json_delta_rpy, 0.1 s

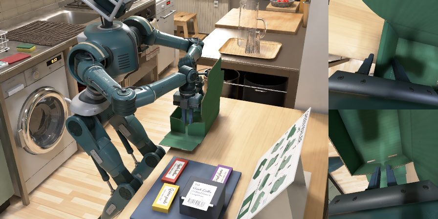R 452 -120 875, 1 0 -100, 100 0 1, 16. L 439 103 842, 37 0 -93, 2 -100 0, 51. Base. Camera 945 -1433 1682, -37 80 -47, 91 40 -2

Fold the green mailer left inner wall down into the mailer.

{"right": {"grip": 0.16}, "left": {"position": {"x": 3.6, "y": 2.1, "z": -5.2}, "rotation": {"roll": -0.2, "pitch": -0.1, "yaw": 0.0}, "grip": 0.33}}
